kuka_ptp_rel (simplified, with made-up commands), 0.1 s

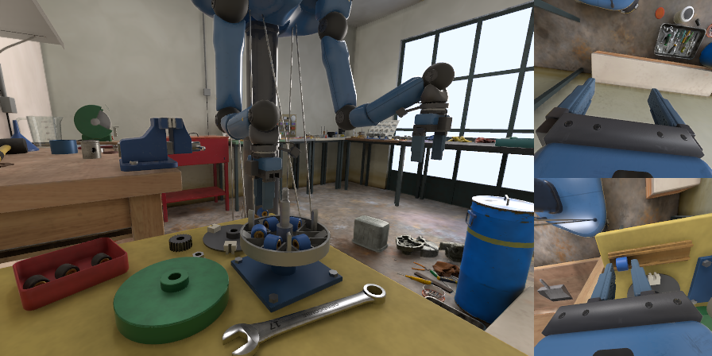R joints 5 -13 111 0 -98 82, 353 -239 51, 0 -1 -100, 100 7 0, 30. L joints 3 12 104 0 -115 -3, 493 237 163, 0 0 -100, 0 100 0, 94. Torso joints 834. Base. Camera 906 -532 248, -86 47 -20, 48 88 1

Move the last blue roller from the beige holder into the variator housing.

R: PTP_REL {A1 0.09, A2 0.03, A3 -1.02, A4 -0.01, A5 0.98, A6 -0.08}
